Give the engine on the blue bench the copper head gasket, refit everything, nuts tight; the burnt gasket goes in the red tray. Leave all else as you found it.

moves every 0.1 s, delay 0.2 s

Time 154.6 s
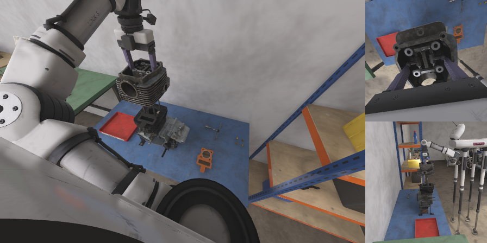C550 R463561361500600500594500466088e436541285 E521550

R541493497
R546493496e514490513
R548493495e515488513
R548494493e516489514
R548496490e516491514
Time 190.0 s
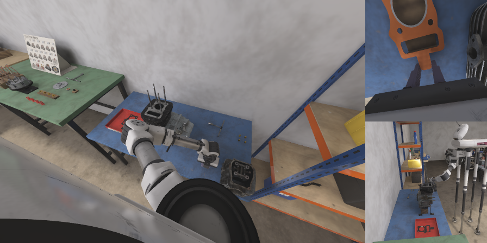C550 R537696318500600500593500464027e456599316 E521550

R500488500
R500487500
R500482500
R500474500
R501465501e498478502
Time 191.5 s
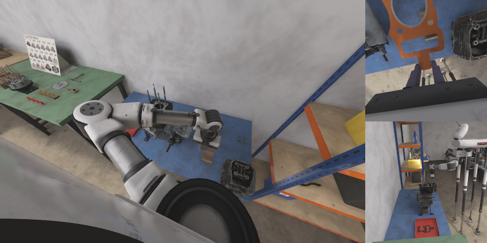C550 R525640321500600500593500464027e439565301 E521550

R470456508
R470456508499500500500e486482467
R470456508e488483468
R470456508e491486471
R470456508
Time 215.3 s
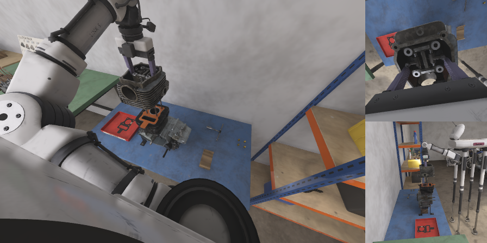C550 R461567361500600501594500465087e434544283 E521550

R500512498e497502497
R500514499e497506499
R500517499e496508499
R499519499e496509499
R500518499e497508500
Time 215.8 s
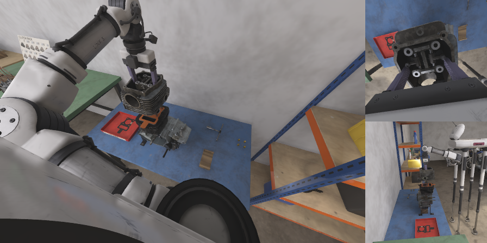C550 R461578361500600501594500465087e431547280 E521550

R500515499
R500510499
R500504499
R500499499
R500496499
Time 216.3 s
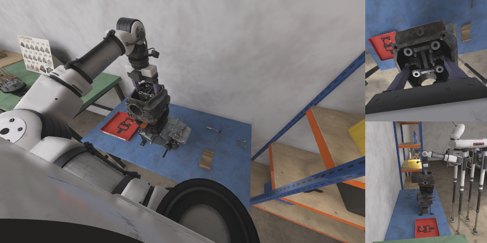C550 R461590361501600501594500465087e429553280 E521550

R500497498
R500497498
R500498499
R500499499
R500501499
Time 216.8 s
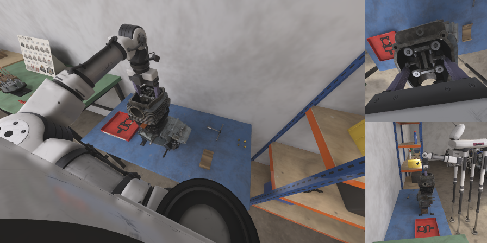C550 R461593361500600500594500465087e429554280 E521550

R500502499
R500501499
R500502499
hold
hold
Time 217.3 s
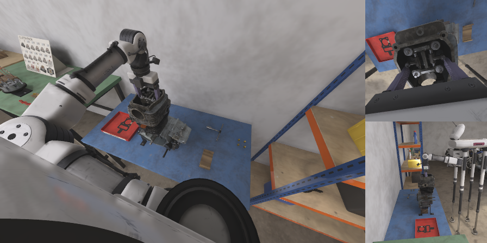C550 R461595361501600501594499465087e428556280 E521550

R501501500499500502497
Re502495501
hold
hold
hold
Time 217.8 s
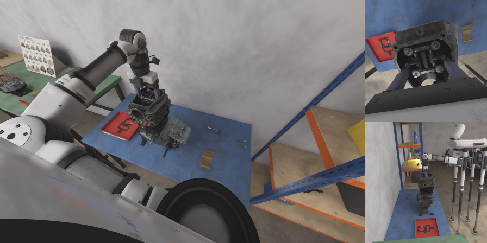C550 R461595362501600501594499465084e428555280 E521550

hold
hold
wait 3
R500499499
R500494500
R500489500
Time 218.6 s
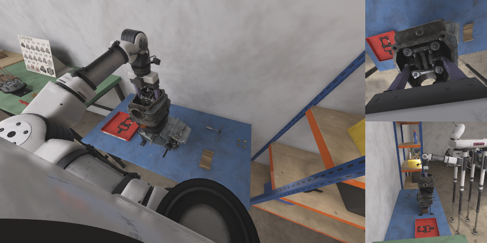C550 R461595361500600500594500465084e428555280 E521550

R500486500
R500486500
R500484500
R501483500e504489501
R501484500
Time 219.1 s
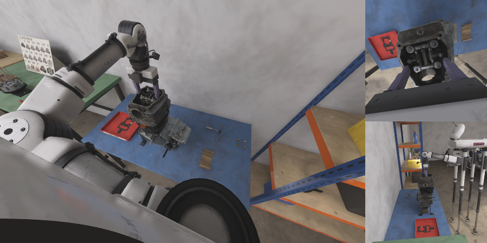C550 R461588361500600500594500465084e429552281 E521550

R500488500
R500493500
hold
hold
hold
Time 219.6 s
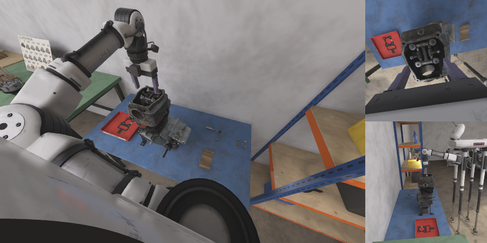C550 R461583361500600500594500465084e431549281 E521550

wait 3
R510496498500500500460
R523493496500500500460
R541494493500501500460e507492508
R554497490500500500460e510489511
R562498489500500500460e514488516
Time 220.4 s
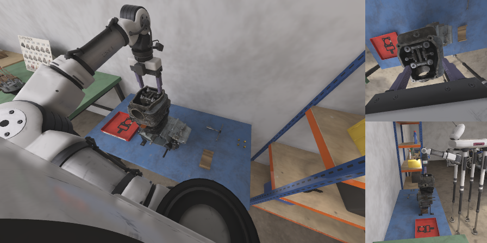C550 R471581360500600500594500465065e432547283 E521550

R563499489e516489519
R563499489e519488521
R562499488500500499500e522488523
R562499488e524489524
R563498489e527498531
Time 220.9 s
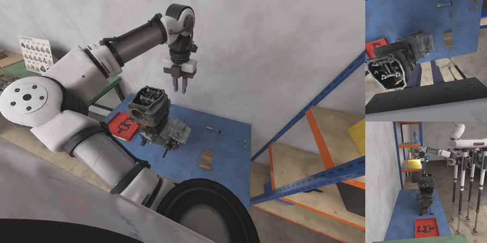C550 R504580354499600500594501465025e442540294 E521550

R563498489e531504536
R563499489e534499532
R562502489e538499531
R562506490e541507534
R561514493
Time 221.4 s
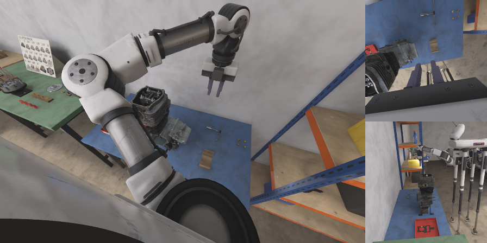C550 R538580349499600500594501465025e460539311 E521550

R558522496500501499500
R554530498
R549538501e538513520
R542546505e533516517
R535552508e529522516
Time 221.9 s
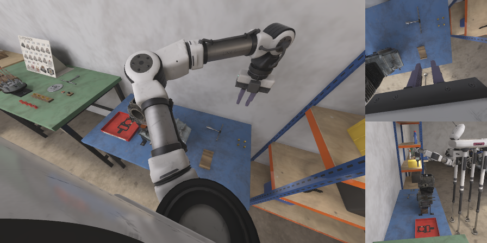C550 R569593347499600500593500464025e483545326 E521550

R530555510e525525514
R526557510
R524558511
R524558511e525532510
R525558512e525530507
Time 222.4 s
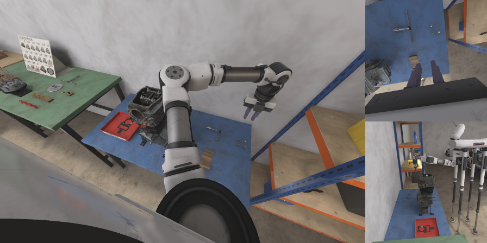C550 R585623351499600499593500465025e498559333 E521550

R524558511e526530505
R522559511e524533503
R520560510
R516562508e521536499
R512563507e518534497
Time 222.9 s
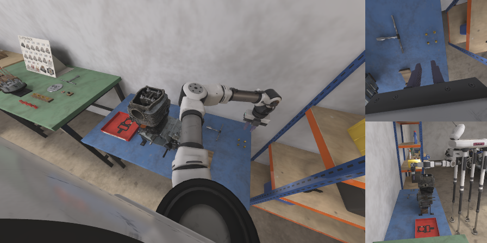C550 R598654357499600499594500465025e513576336 E521550

R506562505e515533496
R501559503e510532495
R499547502e506526495
R499533502e504519496
R499517501e502508498
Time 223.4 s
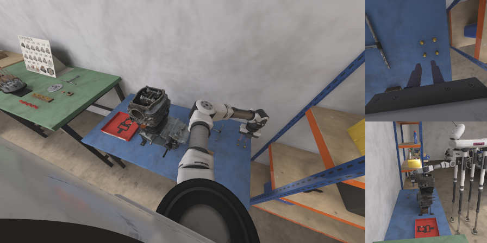C550 R602685358500600500593500464025e522593334 E521550

Re499504499
hold
hold
hold
hold
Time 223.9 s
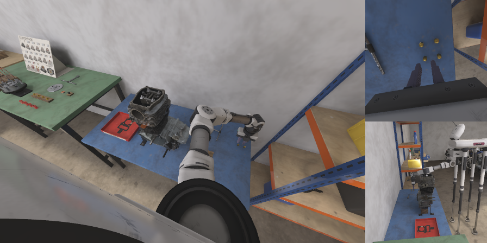C550 R601689358500600500593500464025e523596333 E521550

hold
R499510502
R499520504
R499523503e504511496
R499519501500500499500e504507498
R500510500e502505499
R500503500500500500500
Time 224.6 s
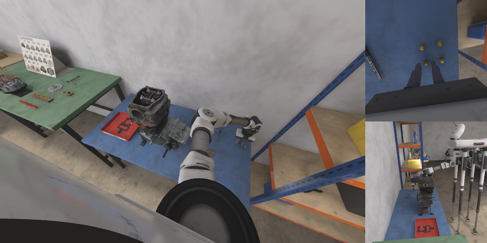C550 R601697359500600500593500464025e524601332 E521550

hold
R500500500500500500475
hold
hold
hold
hold
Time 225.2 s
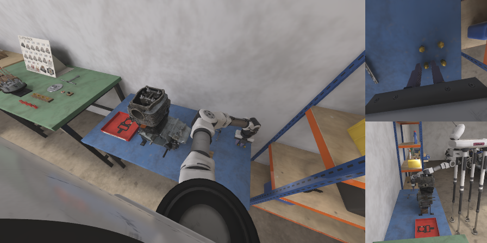C550 R601698359500600500593500464022e525601332 E521550

hold
hold
hold
R500487500500499500500
R500471500500497500500
R499455500500492500500e489475507
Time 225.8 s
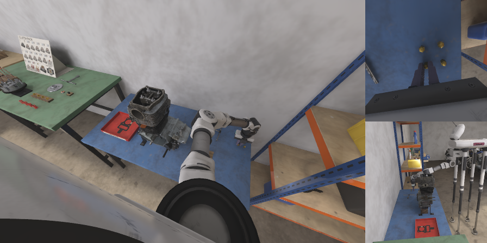C550 R601696359501600500594499465011e524600332 E521550

R499445500500487500500e491467508
R498438500500482500500e488464507
R496436497499479501500e488466505
R490436496499476500500e483465504
R486437494500474500500e477463501
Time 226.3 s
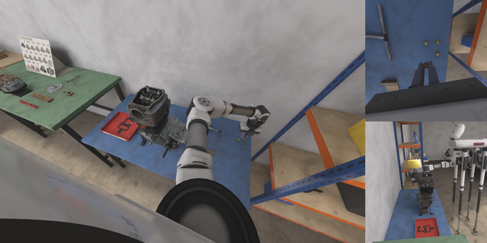C550 R600667359500600500600500491011e517583336 E521550

R480439492500471500500e476464500
R476441490499469500500e472463497
R475440490499468500500e472462495
R474442489499468500500e473464492
R475441490499468500500e473463489
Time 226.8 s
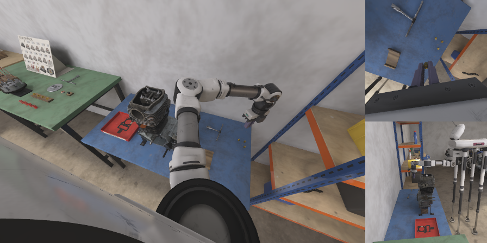C550 R589634355500600501590499543011e503564335 E521550

R474442490499468500500e475465487
R473442490499468500500e474475488
R471443491500468500500e474480488
R466446494500467500500
R460450496499468500500
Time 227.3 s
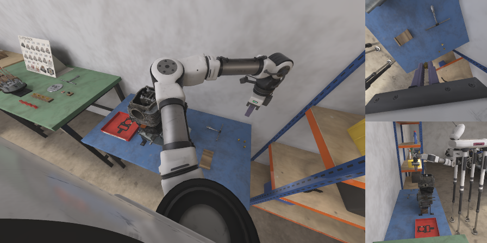C550 R575603349500600501550499586011e488547328 E521550

R452457500499470500500
R446466505500472500500e460480472
R442476510500476500500e459485470
R439484513499479500500e460492471
R437493515499482500500e461500473
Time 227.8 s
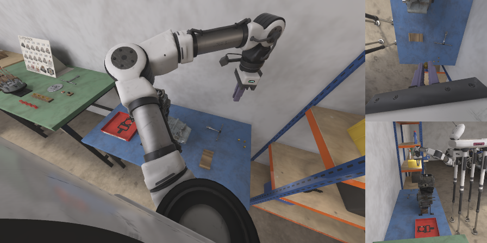C550 R549582350500600501499499600011e468536314 E521550

R437498517500485501500e464504475
R437501518500486501500e468505475
R437501518500486500500e472506476
R437501518500486500500e475506477
R437501518500486501500e479506480
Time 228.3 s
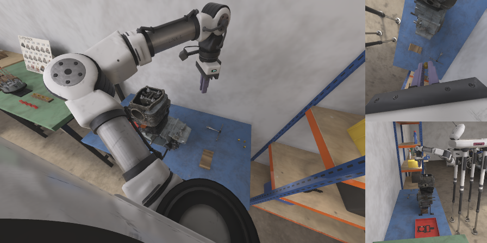C550 R515580358501600500470500595011e449538300 E521550

R438501518500486501500e482505481
R439501517500486500500e485505483
R441501516500487500500e488505486
R447504514500489501500e491506491
R466510510500493501500e493507495
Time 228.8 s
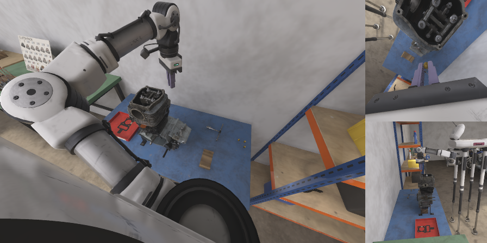C550 R482580367501600500447501585011e439541290 E521550

R484515505e495507498
R496511502501499501500
hold
R501500500500500500500
R500500500
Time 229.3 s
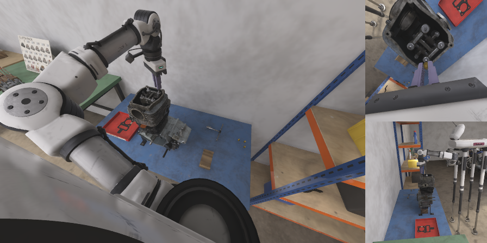C550 R472585369499600500441500581011e437544289 E521550

hold
hold
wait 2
R500503500
R500506500500500499500
R500507500
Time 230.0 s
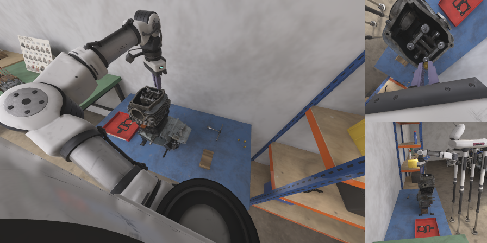C550 R472586369500600500441500581011e437544289 E521550

R500506500
R500504500
hold
hold
hold
R500503501
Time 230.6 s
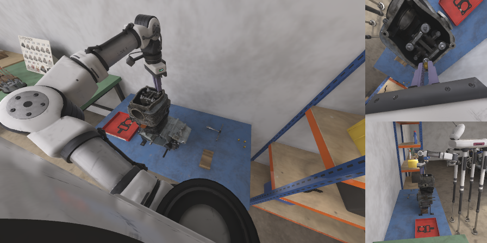C550 R472588370500600500441500581011e436545289 E521550

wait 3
R501503502
R500503502
R499503502
R498503501
hold
R499503499
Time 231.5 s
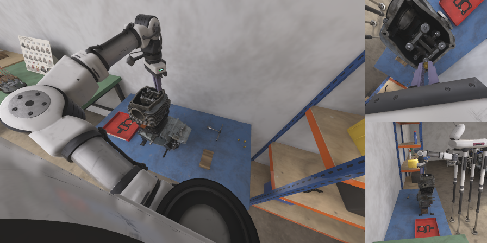C550 R472588370501600500441501581011e436546290 E521550

hold
R500503498
R501503498
R502502500
R502500501
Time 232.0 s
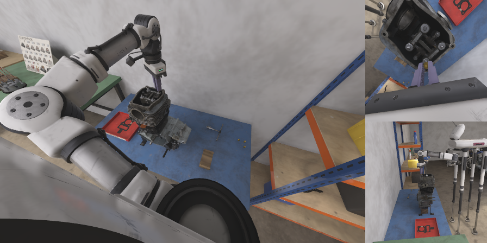C550 R472588369501600500441500581011e436546289 E521550

hold
R501500502
hold
R500500501
hold
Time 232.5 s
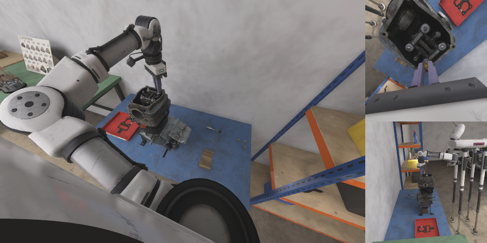C550 R472589370500600499441501581011e436546290 E521550

hold
R501501500
R501503500501504500500
R501502501501523500500e498505501
R501501501500544500500
R501501501500554500500e497512503
R501500501500556501500
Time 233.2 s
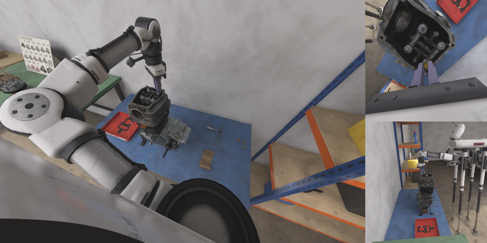C550 R472589370500600500461500592011e435549290 E521550

R501500501500557501500
R501501501500557500500e499511505
R501501501500557500500e501497500
R501501500500557501500e501495499
R501501500499556501500
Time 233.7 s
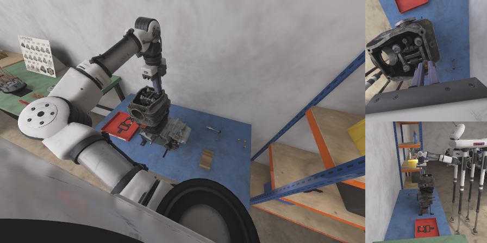C550 R472589370500600501559499580011e435553291 E521550

R501501500499556501500e501499501
R501501500499557501500e501496499
R501501500500556501500
R501501500499556501500e500501501
R501501500499556501500e501495499
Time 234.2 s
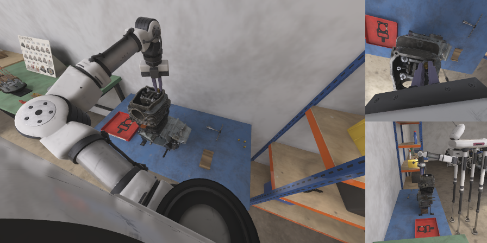C550 R472589370500600501599500488011e435553291 E521550

R501501500500556501500e500500500
R500501500500557501500e499505501
R500501500499557501500e501497500
R500501500500556501500e500498499
R500501500500556501500
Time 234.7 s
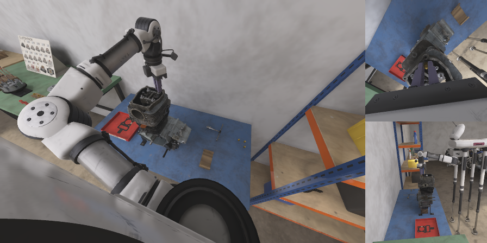C550 R472590370500600501539500408011e435553291 E521550

R500500500500552501500e500498499
R500498500500533500500e502489497
R500496500500512500500
R500495500
hold
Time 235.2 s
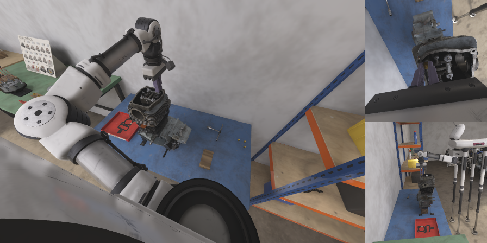C550 R472589369500600501460501408011e435551290 E521550

hold
R500499499500500500500
hold
hold
hold
R500500500
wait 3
R500500500500500500514
R500500500500500500513
hold
hold
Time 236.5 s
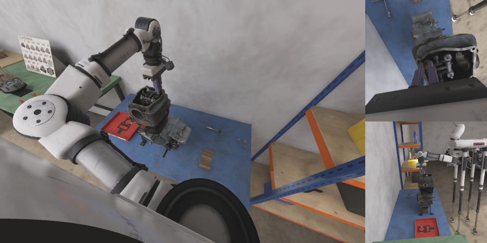C550 R472589369500600501460501408012e435552291 E521550

hold
hold
R500496500
R501483499
R507472498500499500500
R525474494500495500500e510482504
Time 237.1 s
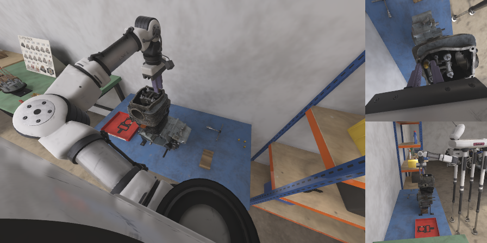C550 R472586369500600500460501408024e435550291 E521550

R543484490500491501500e513482507
R555493488500489501500e515485511
R561498486500488500500e517487514
R562500485500488499500e519486515
R562500485500488499500e522486516
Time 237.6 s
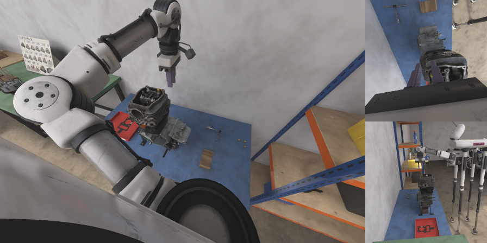C550 R495579364499600501475500403024e443542296 E521550

R562500486500488499500e524497524
R562500486500488500500e527501528
R562500486500488500500e530502529
R562500485500487499500e534503529
R562504486500486499500e538499526
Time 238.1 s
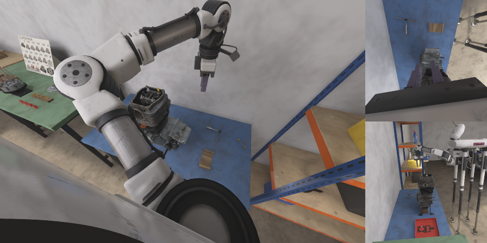C550 R529579357499600500497500400024e457539308 E521550

R562509489500486499500e541504527
R560516492501484499500e542511528
R557525496500482499500e541509523
R552534500500481499500
R547541504500481499500
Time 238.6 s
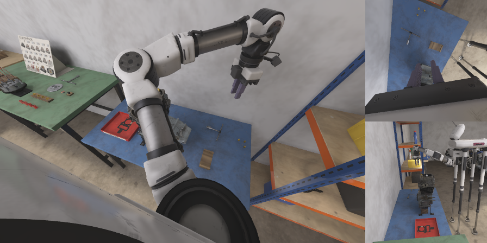C550 R561585352499600500526500403024e479542323 E521550

R540548508501480499500e534516515
R534552512501480499500e530518513
R529554514500480499500e527521512
R527556515500480499500
R526557515501480499500
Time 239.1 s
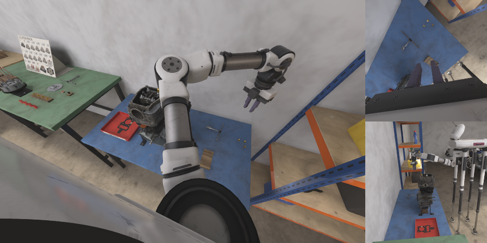C550 R582611357499600500559500419024e497550331 E521550

R526557515501481499500e528528508
R525556515501481499500
R525556516501481500500
R523558515500482499500e530533502
R521560513500484499500
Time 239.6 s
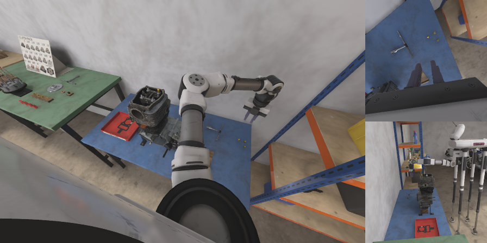C550 R597641365499600500584501445024e514567335 E521550

R516561511501487499500
R512562508501490500500e524538496
R506562506501494500500e518534494
R502558504e512532493
R499546503e508526494
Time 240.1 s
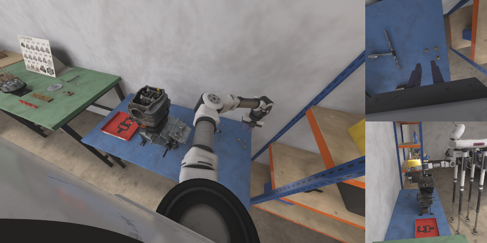C550 R605674369499600500594501465024e529586333 E521550

R498532501
R498516502
hold
hold
hold
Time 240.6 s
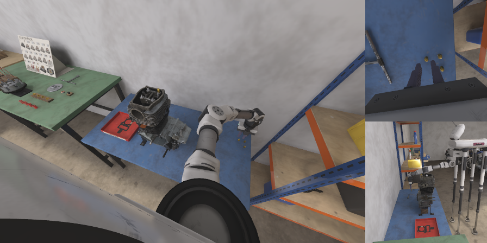C550 R605689370499600500594501465024e532595332 E521550

R500500500
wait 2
R500510500
R500520499499500499500
R501524499
R501519501
R500511500
